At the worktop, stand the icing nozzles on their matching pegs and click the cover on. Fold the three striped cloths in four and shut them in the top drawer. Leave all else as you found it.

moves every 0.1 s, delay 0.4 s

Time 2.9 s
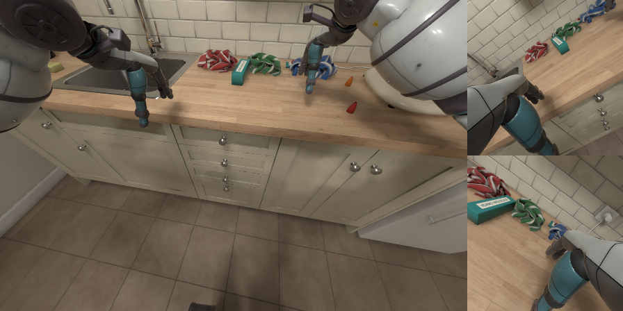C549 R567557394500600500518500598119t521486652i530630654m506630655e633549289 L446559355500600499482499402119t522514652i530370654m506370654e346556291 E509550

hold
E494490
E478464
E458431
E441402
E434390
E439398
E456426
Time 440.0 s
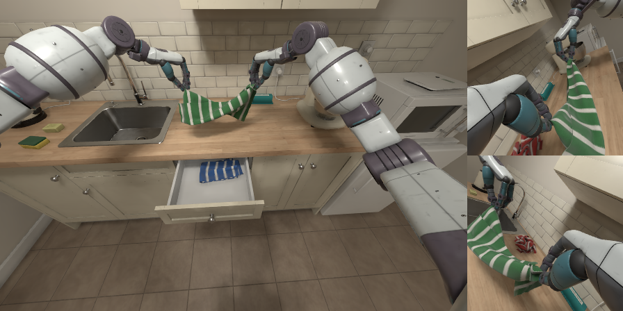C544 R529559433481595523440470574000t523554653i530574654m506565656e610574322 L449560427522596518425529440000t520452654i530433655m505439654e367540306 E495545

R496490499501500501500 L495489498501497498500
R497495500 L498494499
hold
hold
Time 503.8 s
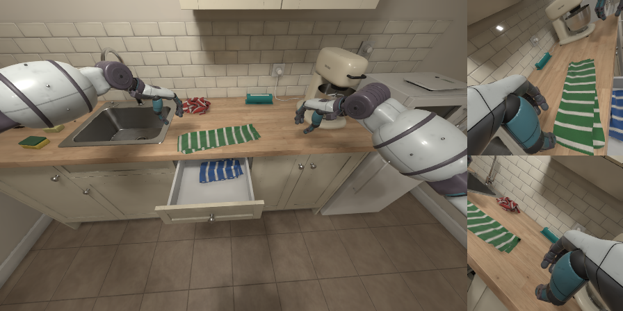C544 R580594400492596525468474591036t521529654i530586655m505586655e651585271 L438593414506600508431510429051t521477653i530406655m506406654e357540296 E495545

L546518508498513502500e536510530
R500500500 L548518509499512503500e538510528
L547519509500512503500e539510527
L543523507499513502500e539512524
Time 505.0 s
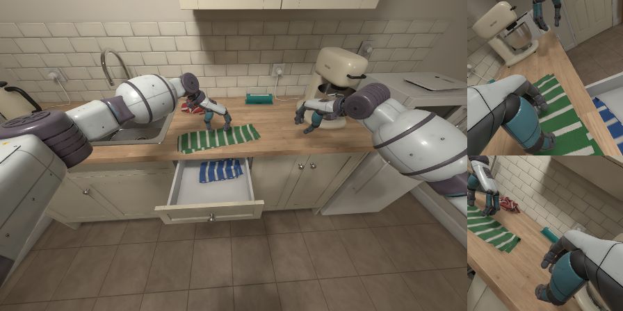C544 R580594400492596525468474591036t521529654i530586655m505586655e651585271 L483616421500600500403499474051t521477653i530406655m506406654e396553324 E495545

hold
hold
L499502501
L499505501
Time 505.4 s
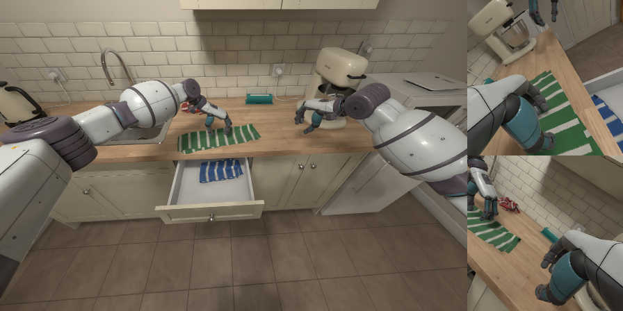C544 R580594400492596525468473591036t521529654i530586655m505586655e651585271 L483620421499600499403499474051t521477653i530406655m506406654e398556324 E495545

L500509501e501501500
L500511501
L499510502
L499509502
L500507501501500499500
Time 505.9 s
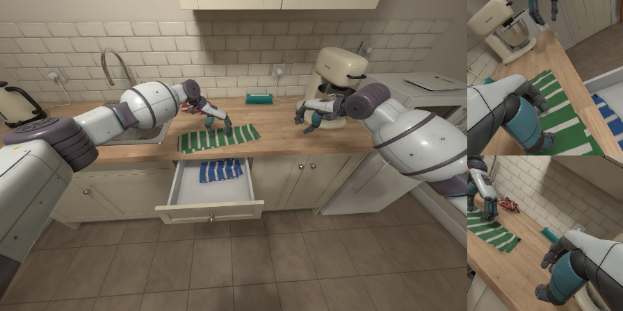C544 R580594400492596525468474591036t521529654i530586655m505586655e651585271 L483622422500600499403499474051t521477653i530406655m506406654e398556324 E495545

L500506500
hold
hold
hold
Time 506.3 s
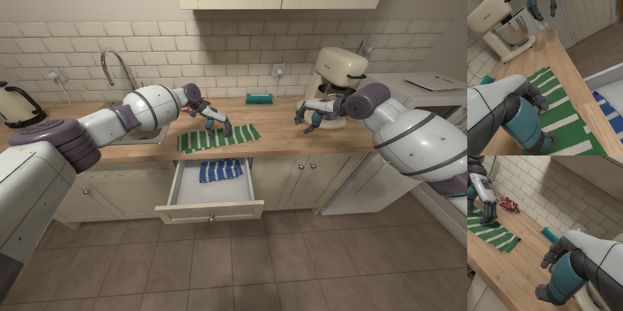C544 R580594400492596525468474591036t521529654i530586655m505586655e651585271 L483626422500600500403500474051t521477653i530406655m506407654e399558324 E495545

Lt500498500i500502500m500501500
Lt500495500i500505500m500504500
hold
Lt500495500i500505500m500504500
Lt500496500i500505500m500504500
Li500505500m500504500
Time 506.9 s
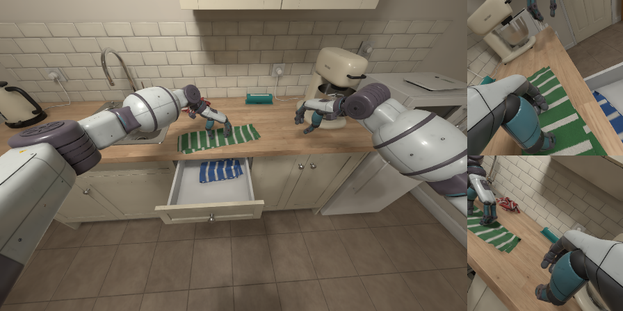C544 R580594400492596525468473591036t521529654i530586655m505586655e651585271 L483626422501600501403501474050t521477653i530407655m506407654e399559324 E495545

Lt500497500i500505500m500504500
Lt500496500i500505500m500504500
Lt500496500i500506500m500504500
Lt500496500i500506500m500504500
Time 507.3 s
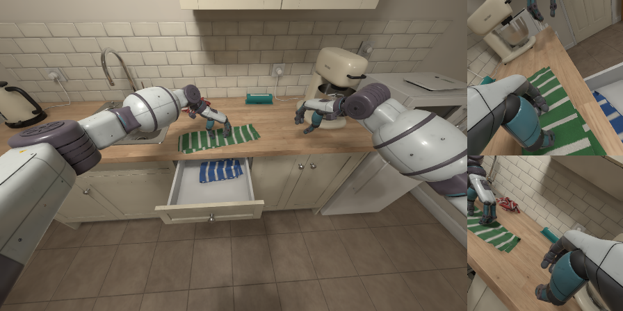C544 R580594400492596525468473591036t521529654i530586655m505586655e651585271 L483626422501600500403501474040t521472653i530412655m506412654e399559324 E495545

Lt500496500i500506500m500504500
Lt500496500i500506500m500504501
Lt500495500i500506500m500504501
Lt500495500i500506500m500505500
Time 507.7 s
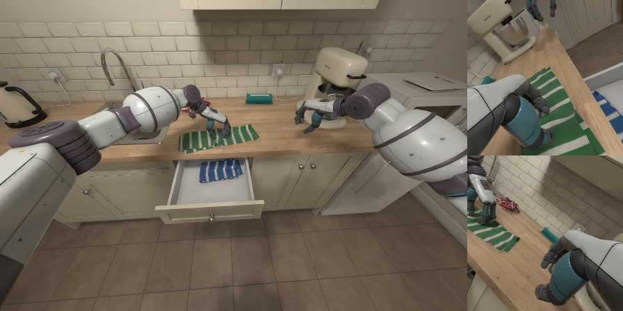C544 R580594400492596525468473591036t521529654i530586655m505586655e651585271 L483626422501600500403501474031t521469653i530418655m506417654e399559324 E495545

Lt500495500i500506500m500506500
Lt500495500i500506500m500506500
Lt500495500i500507500m500505500
Lt500495500i500507500m500506500
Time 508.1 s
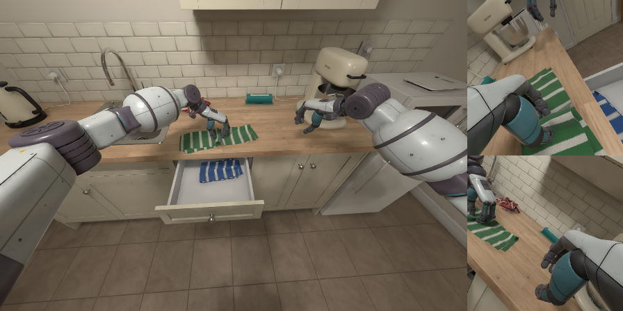C544 R580594400492596525468473591036t521529654i530586655m505586655e651585271 L483626422501600500403501474021t521465653i530425655m506422655e399559324 E495545

Lt500494500i500507499m500506500
Lt500494500i500507499m500506500
Lt500494500m500506500
Lt500492499m500506500
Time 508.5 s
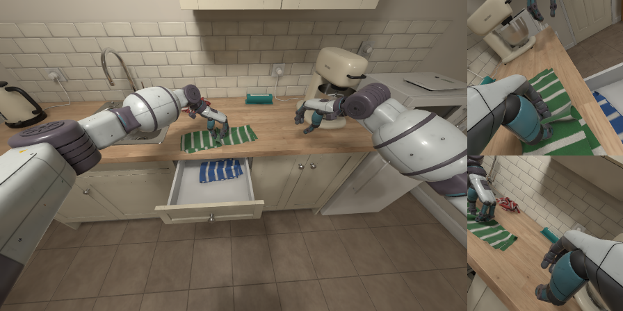C544 R580594400492596525468473591036t521529654i530586655m505586655e651585271 L483626423501600500403501474011t521460653i530430655m506428655e399559324 E495545

Lt501493498i500505498m500502499
Lt501487496i500510497m500504498
Lt502481494i499513495m501505497
Lt502480494i499513495m501506497
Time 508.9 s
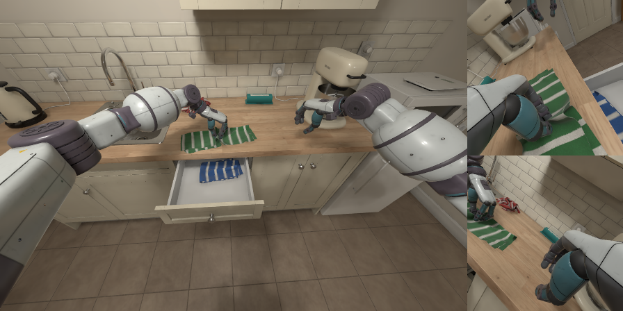C544 R580594400492596525468473591036t521529654i530586655m505586655e651585271 L483626423500600501403501474001t521457654i530435655m506435655e399559324 E495545

hold
hold
L500500501
L500496501
L500490500
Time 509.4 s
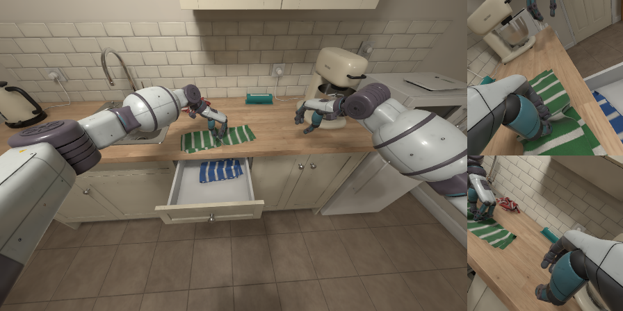C544 R580594400492596525468473591036t521529654i530586655m505586655e651585271 L483626422500600500403500474000t521456654i531436655m506436655e399559324 E495545

L499485500
L499483500
L500484500
L501484500e499488502
L500484500499500500500
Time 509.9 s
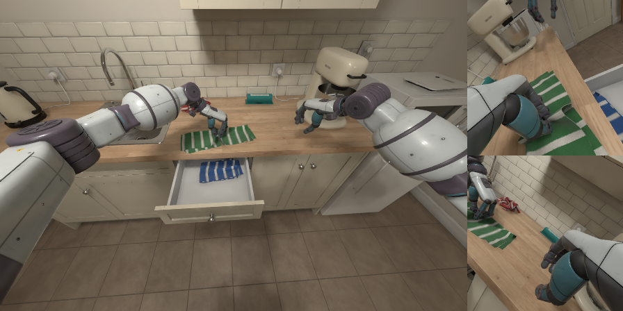C544 R580594400492596525468473591036t521529654i530586655m505586655e651585271 L483622422500600500403500474000t521456654i531436655m506436655e398557324 E495545

L500485500
L500488500
L500489500
L500492500
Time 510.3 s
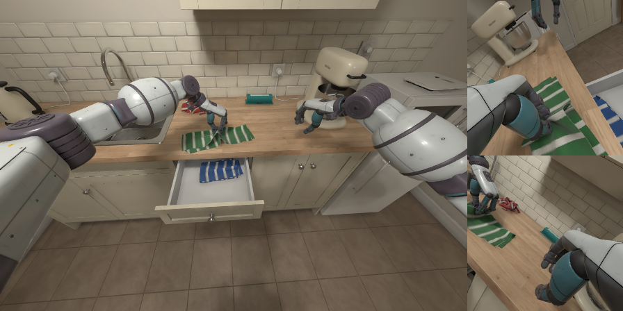C544 R580594400492596525468473591036t521529654i530586655m505586655e651585271 L483615423500600500403500474000t521456654i531436655m506436655e398553325 E495545

hold
hold
hold
L500500500
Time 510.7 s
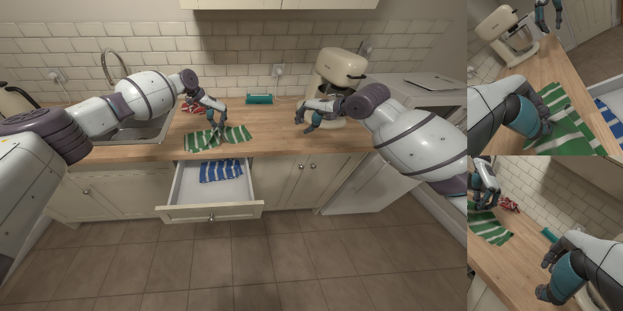C544 R580594400492596525468473591036t521529654i530586655m505586655e651585271 L483611423500600500403500474000t521456654i531436655m506436655e397551325 E495545

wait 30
R502500500 L500495500
R503500500 L500489500
R505501500 L500483500
R507501500 L500480500500500501500
R508501500 L500477500e499485501
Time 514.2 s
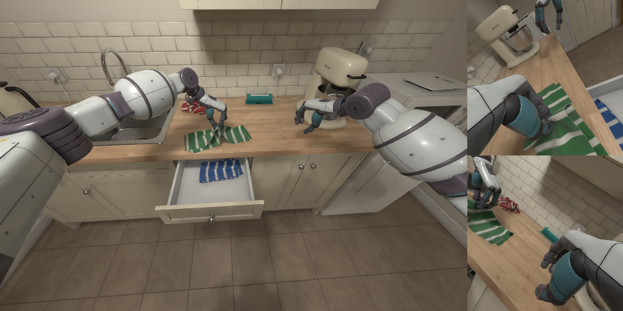C544 R580594400492596525468474591036t521529654i530586655m505586655e652585271 L483610422500600500403500474000t521456654i531437655m506437654e397551325 E495545

R507501501 L501476500e499485501
R507501501 L500477499e498487500
R507501501e504494497 L500477500
R507500500 L500476500
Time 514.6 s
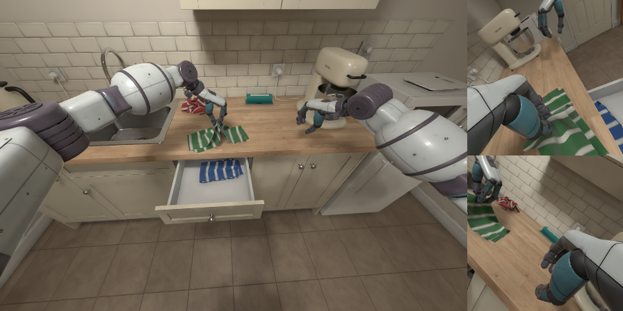C544 R583594400492596525468474591036t521529654i530586655m505586655e653584270 L483602423500600500403499474000t521456654i531437655m506437654e397546325 E495545

R508501500 L501476500
R509502500 L501475499
R510501501 L501473499
R510500501 L502470499500501500500
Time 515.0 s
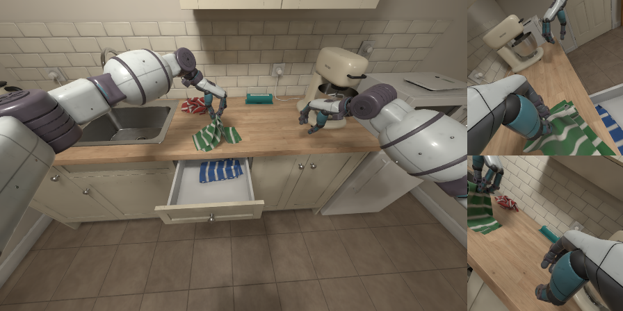C544 R586595400492596525468473591036t521529654i530586655m505586655e654582268 L483592422499600500403499474000t521456654i531437655m506437654e397541325 E495545

R510501501 L502469498e502483501
R511501501 L503469497500501500500e502482500
R511501501 L503470497500501500500e502484500
R509500501 L504476496e503487501
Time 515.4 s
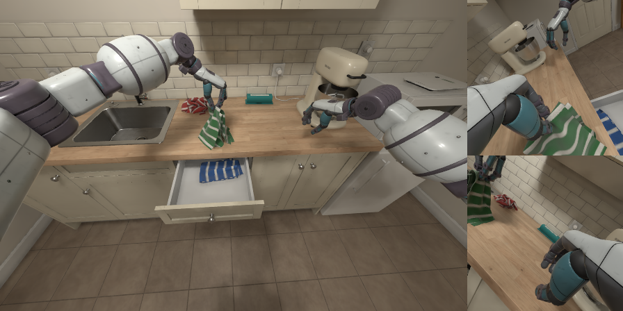C544 R590595400492596525468474591036t521529654i530586655m505586655e655581266 L483580422500600500403499475000t521456654i531437655m506437654e397536326 E495545

R506502500 L504483496500501500500
R504500501 L505489495500502500500
L507497492
L511501488499502500500
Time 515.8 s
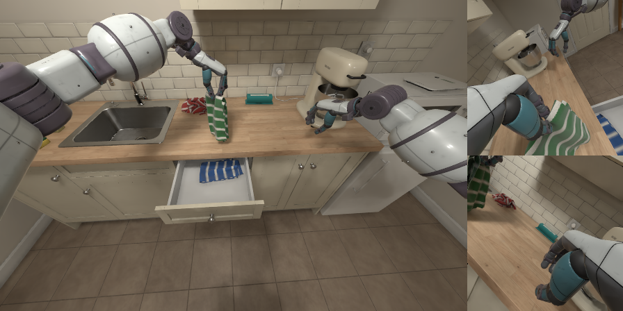C544 R594596401492596525468474591036t521529654i530586655m505586655e656580265 L485569421500600500403500476000t521456654i531437655m506437654e398530326 E495545

L515500484500502500500
L519500479500502500500
L521501476500502500500e494498497
L524501474e494497497
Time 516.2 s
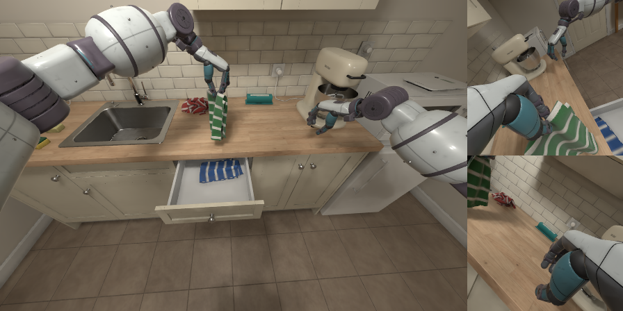C544 R595596401492596525468474591036t521529654i530586655m505586655e657579264 L487566418499600500402499478000t521456654i531437655m506437654e398529326 E495545

L523501475500502499500e496498498
L515501484
hold
L499501500499500500500
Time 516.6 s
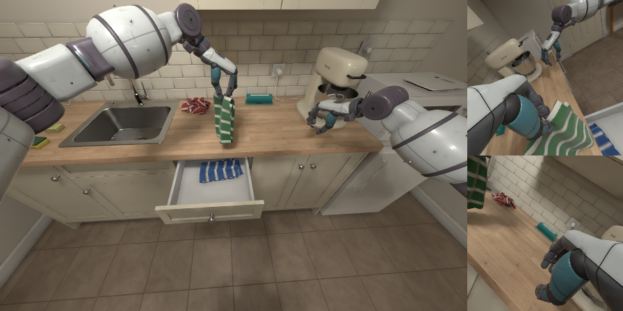C544 R595596401492596525468474591036t521529654i530586655m505586655e657579264 L495566409499600500402499481000t521456654i531437655m506437654e396528325 E495545

L499500501
hold
hold
hold
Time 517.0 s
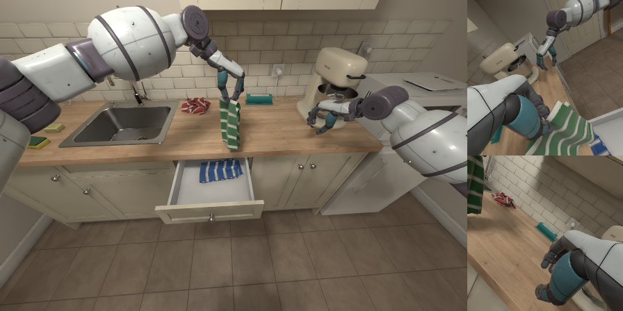C544 R595596401492596525468474591036t521529654i530586655m505586655e657579265 L500567403500600500402500482000t521456654i531437655m506437654e395528325 E495545

hold
L500500500
hold
hold
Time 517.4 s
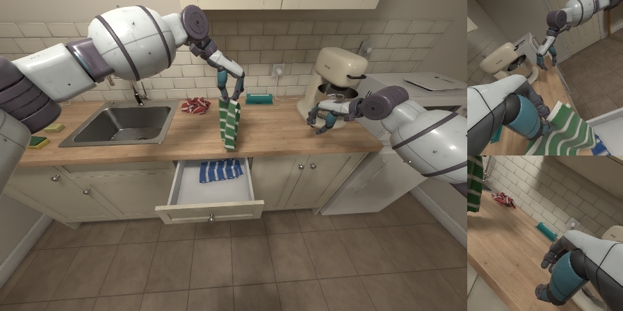C544 R595596401492596525468474591036t521529654i530586655m505586655e657579265 L500567403500600500402500482000t521456654i531437655m506437654e395528324 E495545

L511501489500501500500
L521502479
L525502476500501500500
L523501478500502500500
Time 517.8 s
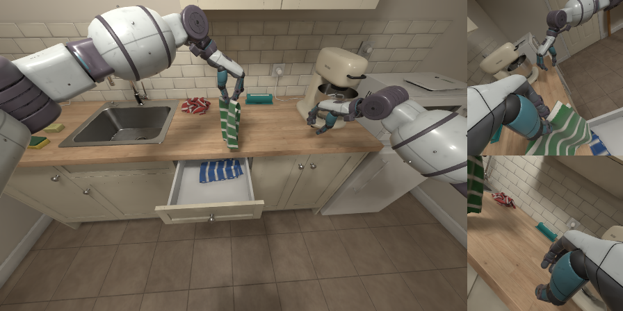C544 R595596401492596525468474591036t521529654i530586655m505586655e657579264 L500567403500600500402500482000t521456654i531437655m506437654e395528324 E495545

L523503479e504497502
L524504479e504496502
L526505479500501499500e506498503
L526506478500502499500
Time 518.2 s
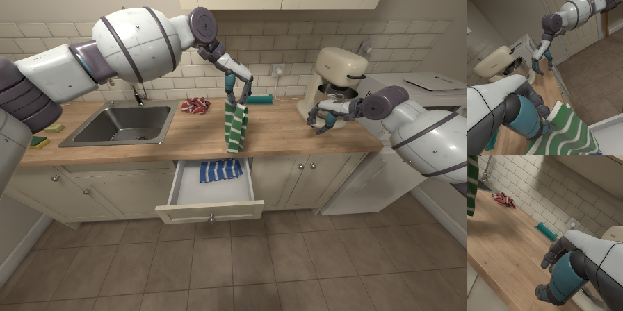C544 R595596401492596525468474591036t521529654i530586655m505586655e657579265 L509567394499600500401499484000t521456654i531437655m506437654e396528325 E495545

L526507479
L525508480500501500500
R500500500 L525509481500501500500
L523510482500502500500e510500504
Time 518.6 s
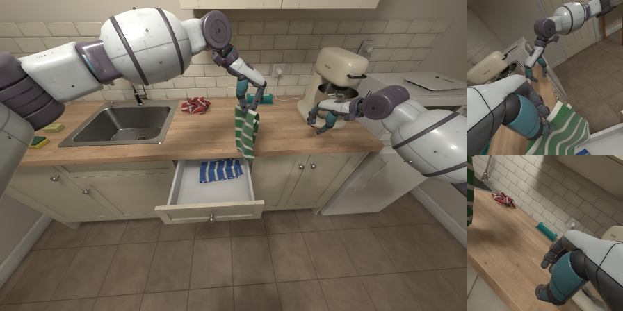C544 R595596401492596525468474591036t521529654i530586655m505586655e657579264 L520569385500600500401500486000t521456654i531437655m506437654e398527326 E495545

L521510483
L518509485500501499500
L515512486
L512512488500501500500
